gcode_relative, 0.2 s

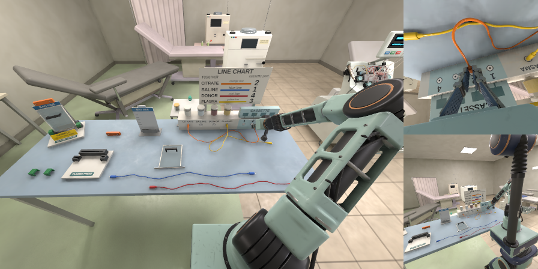R 667 -221 72, 68 1 -73, -1 100 0, 11. Base. Camera 1 135 675, 70 0 -71, 0 -100 0

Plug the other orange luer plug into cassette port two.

G91 G1 X5.0 Y1.0 Z-2.1 A0.0 B0.5 C0.6 S0.0
